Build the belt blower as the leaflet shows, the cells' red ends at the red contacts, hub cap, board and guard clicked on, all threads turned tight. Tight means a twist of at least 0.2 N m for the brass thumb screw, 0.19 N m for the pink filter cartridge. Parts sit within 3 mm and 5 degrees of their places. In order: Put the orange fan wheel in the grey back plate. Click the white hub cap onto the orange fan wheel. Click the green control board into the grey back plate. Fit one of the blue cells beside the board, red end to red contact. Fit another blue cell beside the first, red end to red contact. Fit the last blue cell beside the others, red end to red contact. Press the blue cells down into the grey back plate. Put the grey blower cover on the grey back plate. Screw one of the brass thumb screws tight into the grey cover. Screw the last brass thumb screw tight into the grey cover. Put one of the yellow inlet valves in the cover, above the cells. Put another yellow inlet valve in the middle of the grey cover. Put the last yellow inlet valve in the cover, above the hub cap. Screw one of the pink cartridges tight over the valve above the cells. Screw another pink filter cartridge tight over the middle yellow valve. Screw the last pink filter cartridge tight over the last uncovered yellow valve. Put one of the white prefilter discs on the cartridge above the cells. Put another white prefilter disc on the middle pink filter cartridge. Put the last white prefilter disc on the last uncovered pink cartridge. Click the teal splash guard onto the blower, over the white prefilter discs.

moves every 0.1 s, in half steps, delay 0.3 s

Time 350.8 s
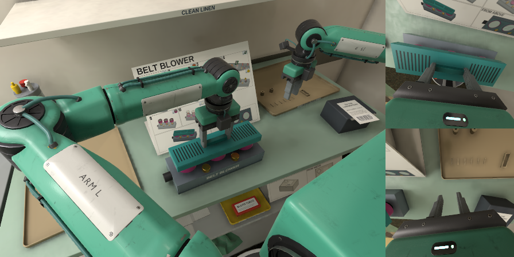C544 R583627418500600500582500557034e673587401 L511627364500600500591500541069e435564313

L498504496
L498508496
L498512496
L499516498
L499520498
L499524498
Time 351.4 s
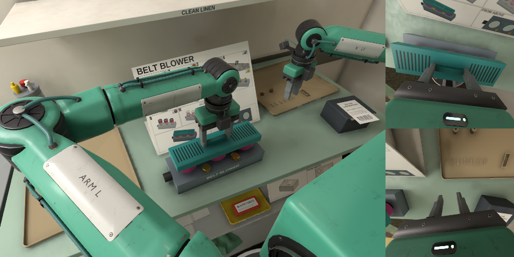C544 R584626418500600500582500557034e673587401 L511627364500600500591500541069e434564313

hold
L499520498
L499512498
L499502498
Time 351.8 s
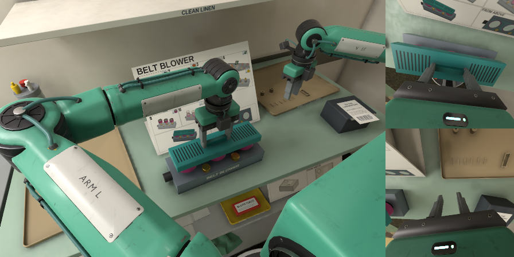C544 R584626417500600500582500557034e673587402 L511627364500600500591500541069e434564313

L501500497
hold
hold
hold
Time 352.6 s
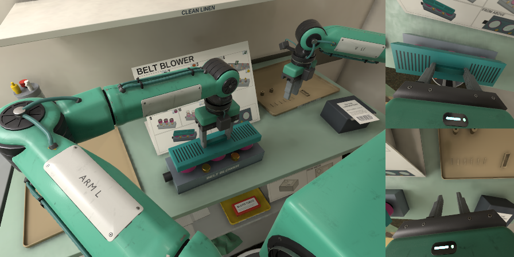C544 R583626418500600500582500557034e673587402 L511627364500600500591500541069e434564313

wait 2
L494478496e499484494
L483458493
L457452485
L430460476
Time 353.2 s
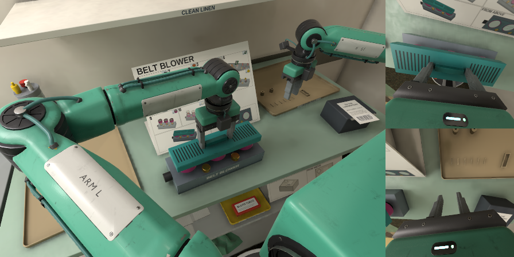C544 R584627418500600500582500557034e673587402 L511627364500600500591500541082e435564313

L412468470
L404472469
L403476470e458500416
L404480469e464502418
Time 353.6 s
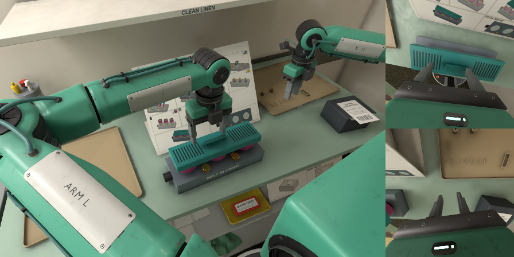C544 R584627418500600500582500557034e673587402 L503619362500600500591500541082e430560305

L407482470e466508418
L410484471e474508426
L421486475
L437488480
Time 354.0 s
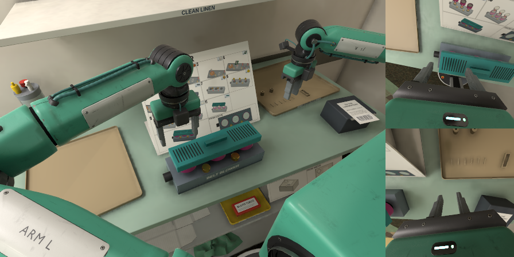C544 R583627418500600500582500557034e673587401 L483614355500600500591500541082e421561287

L465494488
L488498495
hold
hold
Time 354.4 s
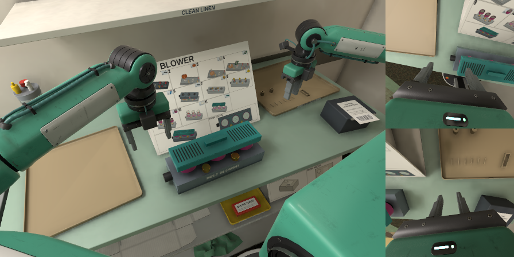C544 R583626417500600500582500557034e673587401 L467612351500600500591500541082e416563272

hold
hold
L504498498
hold
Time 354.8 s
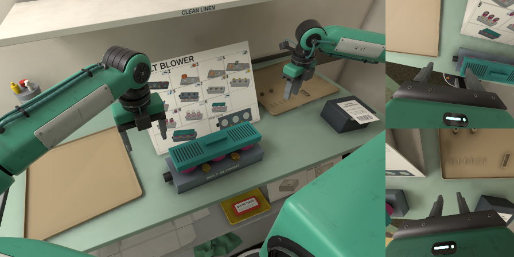C544 R583626418500600500582500557034e673587402 L465611350500600500591500541082e416563271

hold
hold
hold
hold
hold
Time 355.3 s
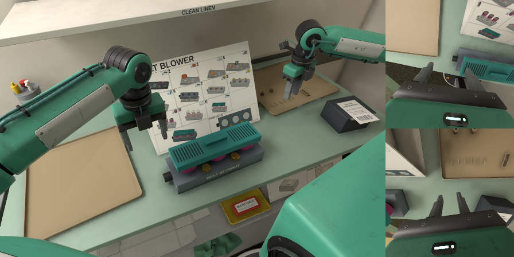C544 R583627418500600500582500557034e673587402 L465611350500600500591500541082e416563271

hold
hold
hold
hold
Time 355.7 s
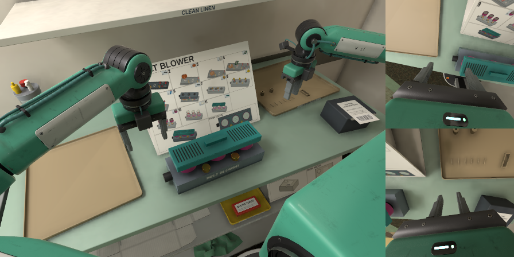C544 R583627418500600500582500557034e673587402 L465611350500600500591500541082e416563271

hold
hold
hold
hold
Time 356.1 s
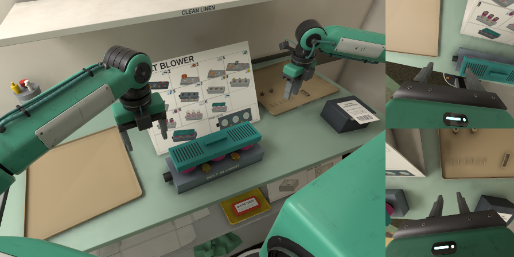C544 R583627418500600500582500557034e673587402 L465611350500600500591500541082e416563271

done
